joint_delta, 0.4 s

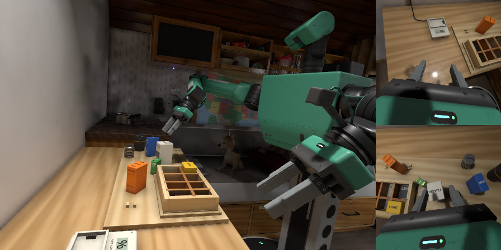R joints 112 65 -118 135 -126 65 77, 534 -276 932, 61 3 -79, 5 -100 0, 51. L joints 24 27 11 121 55 -104 166, 573 325 948, 57 -41 -71, -58 -82 1, 60. Torso joints 555. Camera 833 534 1096, -43 -89 -15, -90 42 10

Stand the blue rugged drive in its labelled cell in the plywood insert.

R531657474420610385176500 L501500499499499500500500
